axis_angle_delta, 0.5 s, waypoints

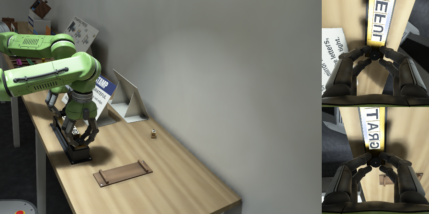R 412 -123 71, -1 0 -100, 93 36 -1, 17, tips 18 -16 147, 18 17 147, -18 17 147, -18 -17 147. L 332 61 71, 0 0 -100, -88 -48 0, 18, tips 18 17 146, 18 -17 147, -18 -17 147, -18 17 147. Base. Camera 442 -907 600, 25 87 -43, 97 -19 18

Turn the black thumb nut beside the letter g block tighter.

right position: 0.0 0.0 1.2; rotation: 0.01 0.00 1.00 24.1; thumb: 0.0 0.0 0.0; index: 0.0 0.0 0.0; middle: 0.0 0.0 0.0; ring: 0.0 0.0 0.0
left position: 0.0 0.0 1.3; rotation: 0.00 0.00 1.00 23.8; gripper: 1.8; thumb: 0.0 0.0 0.0; index: 0.0 0.0 0.0; middle: 0.0 0.1 0.0; ring: 0.0 0.0 0.1
base: 0.0 0.0 0.0
